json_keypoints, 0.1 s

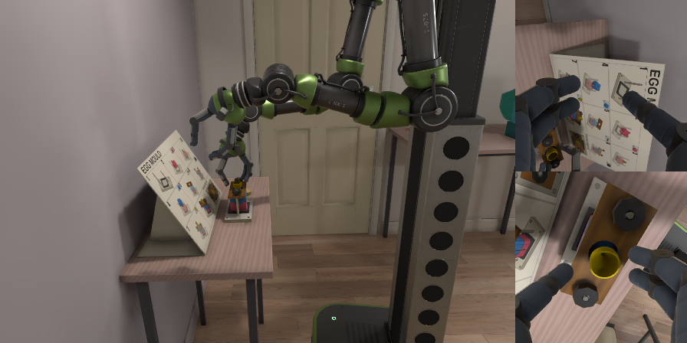R 507 -20 929, -3 -6 -100, -77 -63 6, 51, tips 0 -35 145, 12 33 147, -12 33 147. L 508 268 1128, 55 4 -83, 83 -3 55, 39, tips 0 29 146, 12 -27 147, -12 -27 147. Camera 243 1057 1362, 16 -92 -35, -99 -16 -4
{"right": {"points": [510.9, -13.0, 1048.9, 534.6, 2.8, 927.1, 479.6, -42.2, 931.3], "thumb": [0.0, -34.9, 145.3], "index": [11.5, 33.3, 146.7], "middle": [-11.5, 33.3, 146.6]}, "left": {"points": [441.9, 263.8, 1228.1, 532.7, 267.6, 1144.4, 483.6, 269.1, 1111.9], "thumb": [0.0, 28.8, 145.6], "index": [11.5, -27.2, 146.7], "middle": [-11.5, -27.3, 146.6]}}

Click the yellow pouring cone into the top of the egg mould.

{"right": {"points": [486.6, -44.7, 1078.7, 537.1, -13.3, 964.2, 462.4, -71.2, 954.8], "thumb": [0.0, -46.9, 145.3], "index": [11.5, 45.4, 146.6], "middle": [-11.5, 45.8, 146.4]}, "left": {"points": [441.9, 263.9, 1228.0, 532.8, 267.6, 1144.3, 483.5, 269.2, 1111.7], "thumb": [0.0, 29.1, 145.7], "index": [11.5, -27.5, 146.7], "middle": [-11.5, -27.7, 146.7]}}
